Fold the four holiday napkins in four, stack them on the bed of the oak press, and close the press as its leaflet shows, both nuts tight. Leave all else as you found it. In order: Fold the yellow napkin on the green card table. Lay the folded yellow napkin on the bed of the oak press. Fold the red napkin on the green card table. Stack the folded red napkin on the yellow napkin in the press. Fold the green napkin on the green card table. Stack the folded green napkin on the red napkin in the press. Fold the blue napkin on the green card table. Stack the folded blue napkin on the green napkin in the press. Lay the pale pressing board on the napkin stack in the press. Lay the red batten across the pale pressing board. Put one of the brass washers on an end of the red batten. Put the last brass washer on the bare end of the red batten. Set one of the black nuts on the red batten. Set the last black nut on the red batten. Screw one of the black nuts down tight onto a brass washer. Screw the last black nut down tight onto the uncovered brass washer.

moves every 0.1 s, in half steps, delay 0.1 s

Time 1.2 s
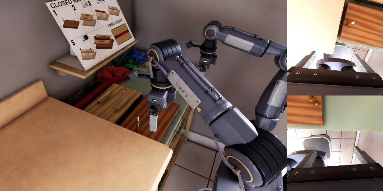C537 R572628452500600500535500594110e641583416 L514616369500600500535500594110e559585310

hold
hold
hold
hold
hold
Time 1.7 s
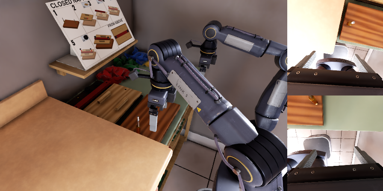C537 R572628452500600500535500594110e641583416 L514616369500600500535500594110e559585310

hold
E492501
E473503
E446505
E416507
E388509
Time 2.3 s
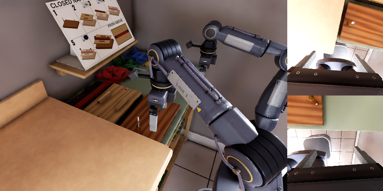C537 R572628452500600500535500594110e641583416 L514616369500600500535500594110e559585310

E364511
E345512
E332514
E326514
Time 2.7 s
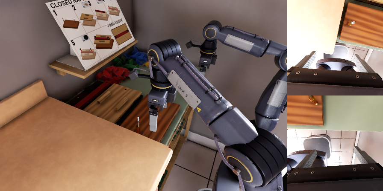C537 R572628452500600500535500594110e641583416 L514616369500600500535500594110e559585310

E329514
E338513
E355512
E378510
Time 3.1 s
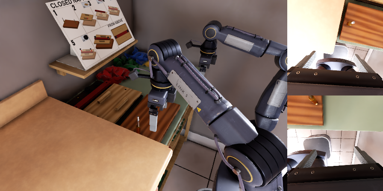C537 R572628452500600500535500594110e641583416 L514616369500600500535500594110e559585310

E404508
E435505
hold
hold
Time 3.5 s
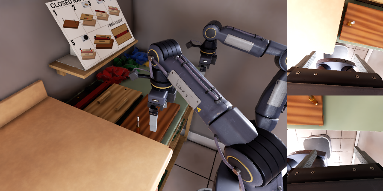C537 R572628452500600500535500594110e641583416 L514616369500600500535500594110e559585310

hold
hold
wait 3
R502496498 L502498498
R502488498e500490500 L502488498e500488498
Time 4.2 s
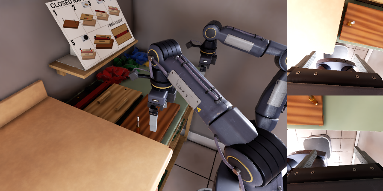C537 R572628452500600500535500594110e641583416 L514616369500600500535500594110e559585310

R502474498e500474500 L502474498e500474498
R502462498e500460500 L502462498e500460500
R502452498e498456500 L502452498e500456502
R500444498e496456502 L502444498e499458506
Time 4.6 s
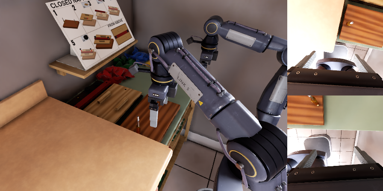C537 R572621452500600500535500594110e641578416 L514610369500600500535500594110e559580310

R500446498e498458502 L502448498e498458504
R502454498e500458500 L500454498e500458502
R502458498e500458498 L500458498e500458500
R502456498e500458500 L502456498e500458500
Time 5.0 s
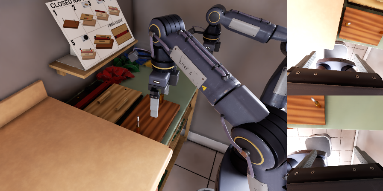C537 R572611452500600500535500594110e640569417 L514599368500600500535500594110e559571311

R500456498e500458500 L502456498e500458498
R502458498e500458500 L502460498e500458498
R502456498e500456500 L502458498e500458500
R502456498e500456500 L502456498e500458500
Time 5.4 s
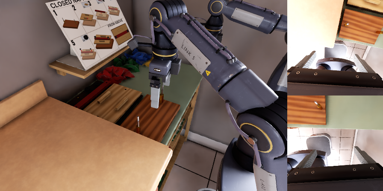C537 R572602452500600500535500594110e640560417 L514590369500600500535500594110e558562311

R502456498e500458500 L502456498e500458500
R502458498e500458500 L502458498e500458500
R502460498e500456500 L502460498e500456498
R502470498e502460500 L502472498e501458494
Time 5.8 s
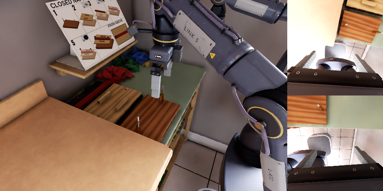C537 R572593452500600500535500594110e640551417 L514581369500600500535500594110e559553311

R500482498e500474500 L500484498e502474496
hold
hold
hold
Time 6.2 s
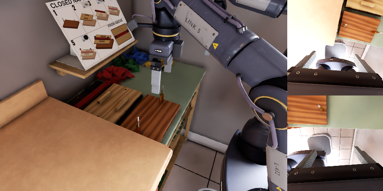C537 R572590452500600500535500594110e641545416 L514579369500600500535500594110e559547310

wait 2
B501497499
B504489498
B509477495
L502498504 B513466493
